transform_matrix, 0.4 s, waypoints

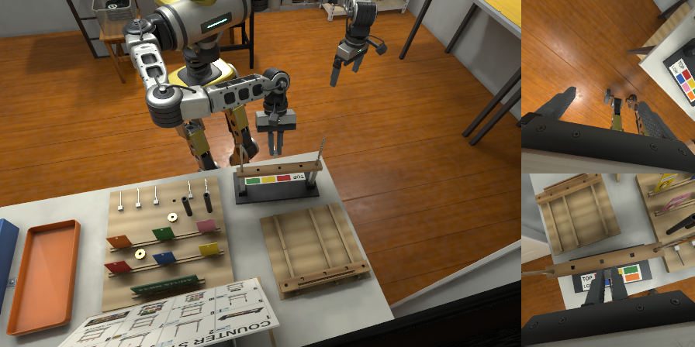R 495 -94 193, 34 -24 -91, -56 -83 1, 13. L 444 278 253, 0 0 -100, 0 -100 0, 110. Base. Camera 872 -522 898, -40 40 -83, 67 74 3
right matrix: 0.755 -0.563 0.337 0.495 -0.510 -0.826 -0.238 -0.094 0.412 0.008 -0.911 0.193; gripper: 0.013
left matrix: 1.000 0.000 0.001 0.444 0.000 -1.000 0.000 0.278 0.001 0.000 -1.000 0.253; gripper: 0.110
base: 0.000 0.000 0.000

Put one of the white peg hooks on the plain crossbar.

right matrix: 0.747 -0.567 0.346 0.560 -0.514 -0.823 -0.240 -0.047 0.421 0.001 -0.907 0.182; gripper: 0.000
left matrix: 1.000 0.000 0.001 0.445 0.000 -1.000 -0.001 0.277 0.001 0.001 -1.000 0.253
base: 0.001 0.000 0.000
